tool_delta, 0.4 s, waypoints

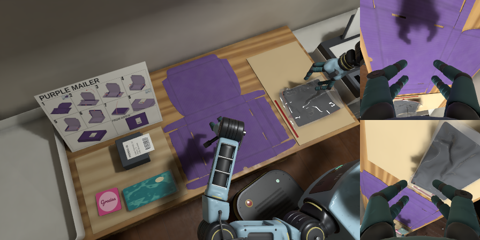R 571 889 543, -33 94 5, 73 30 -61, 47, tips 18 -32 131, 19 32 131, -19 32 131, -19 -32 131. L 164 897 306, 5 96 27, -54 -20 82, 49, tips 19 33 131, 19 -32 131, -19 -32 131, -19 33 131. Base. Camera 1030, 0 93 38, 100 0 0

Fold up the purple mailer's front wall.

R464464525494506534502t500500500i500502500m500502500r500498500 L500500500500500500501t500499500i500500500m500500500r500500500 B500500500
